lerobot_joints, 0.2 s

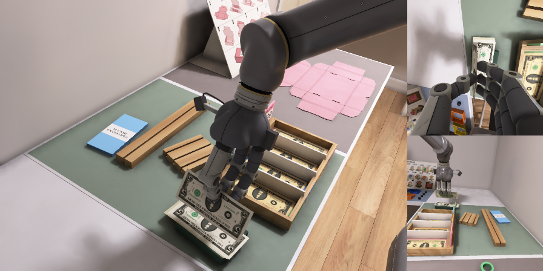R joints -1 5 -2 121 6 61 69, 491 75 121, 7 30 -95, -18 -93 -31, 0, tips 0 -10 174, 30 10 178, 0 12 177, -30 11 178. Torso joints 599. Camera 330 522 602, 33 -73 -60, -87 -48 10
{"j1.pos": -1.0, "j2.pos": 5.0, "j3.pos": -2.3, "j4.pos": 121.5, "j5.pos": 6.4, "j6.pos": 61.1, "j7.pos": 69.5, "grip.pos": 0, "thumb_x.pos": 0.0, "thumb_y.pos": -9.9, "thumb_z.pos": 174.2, "index_x.pos": 30.3, "index_y.pos": 10.5, "index_z.pos": 178.1, "middle_x.pos": 0.0, "middle_y.pos": 11.8, "middle_z.pos": 177.4, "ring_x.pos": -30.3, "ring_y.pos": 10.9, "ring_z.pos": 178.0, "t1.pos": 598.8}

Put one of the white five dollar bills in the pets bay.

{"j1.pos": 2.3, "j2.pos": 2.4, "j3.pos": -4.8, "j4.pos": 119.3, "j5.pos": 2.4, "j6.pos": 69.5, "j7.pos": 62.7, "grip.pos": 0, "thumb_x.pos": 0.0, "thumb_y.pos": -8.9, "thumb_z.pos": 173.7, "index_x.pos": 30.3, "index_y.pos": 10.4, "index_z.pos": 177.6, "middle_x.pos": 0.0, "middle_y.pos": 6.2, "middle_z.pos": 174.7, "ring_x.pos": -30.3, "ring_y.pos": 10.5, "ring_z.pos": 177.8, "t1.pos": 598.7}
